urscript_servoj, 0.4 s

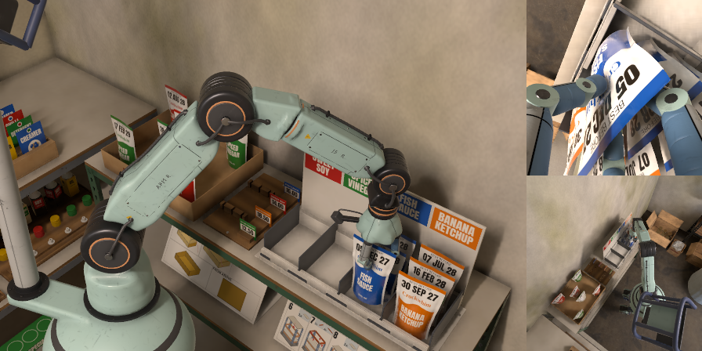R joints 69 32 88 7 59 -51, 187 -509 163, -2 1 -100, 93 -36 -3, 10, tips 0 -16 146, 9 5 148, -11 5 146. Torso joints 284. Base. Camera -719 -572 1146, 72 26 -64, 33 -94 -1
servoj([1.2030, 0.5552, 1.5311, 0.1193, 1.0338, -0.8944])
rq_move(237)
set_thumb([0.000, -0.016, 0.146])
set_index([0.009, 0.005, 0.148])
set_middle([-0.011, 0.005, 0.146])
set_torso([0.284])
set_base([0.000, 0.000, 0.0000])

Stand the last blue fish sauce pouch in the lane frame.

servoj([1.1958, 0.5807, 1.5549, 0.1236, 0.9838, -0.8768])
rq_move(255)
set_thumb([0.000, -0.011, 0.144])
set_index([0.000, 0.000, 0.143])
set_middle([-0.003, 0.002, 0.142])
set_base([0.000, 0.000, -0.0001])
